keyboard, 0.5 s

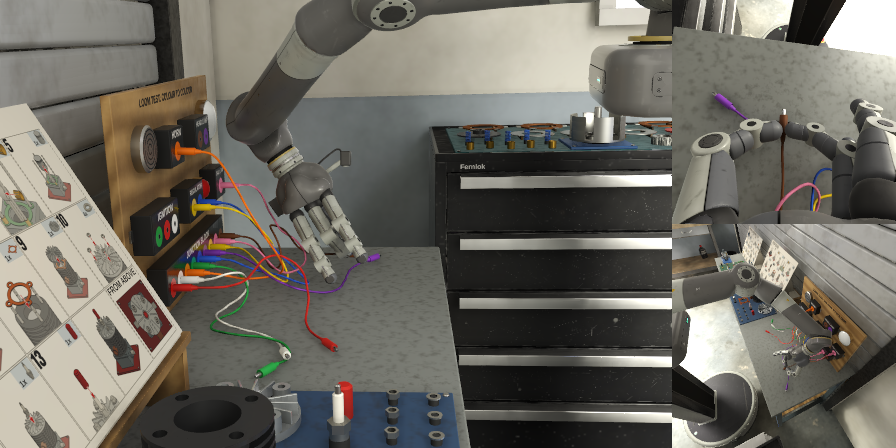R 11 369 1264, 55 82 -16, -11 -12 -99, 2, tips 0 -14 159, 30 95 176, 0 11 162, -30 98 175. Base. Camera 411, -1 24 97, 100 3 0

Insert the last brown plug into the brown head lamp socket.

> r5 x2 thumb 0 -2 1 index 0 1 -1 middle 0 2 2
